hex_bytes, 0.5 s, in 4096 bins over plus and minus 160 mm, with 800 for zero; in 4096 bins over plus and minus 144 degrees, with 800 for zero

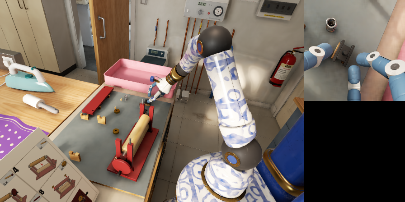R 42 562 792, -57 81 13, 24 1 97, 28, tips 0 -41 146, 11 6 147, -11 6 147. Base. Camera 621, 5 60 80, 100 -8 0

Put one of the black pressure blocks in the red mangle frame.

7D37EE8E7800800800CE7800800800800800800800800800800800800
